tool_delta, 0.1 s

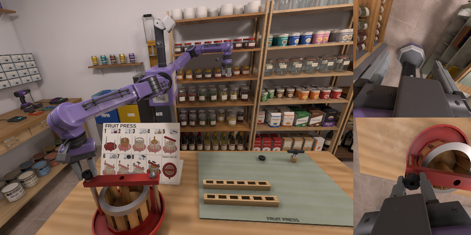R -332 382 443, 0 100 1, 94 0 35, 33. L 396 255 1412, 1 100 0, 13 0 -99, 94. Base. Camera 625, -3 40 92, 100 7 0

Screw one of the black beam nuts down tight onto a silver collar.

R500499500500500500515 L499500500500500500500 B500500500
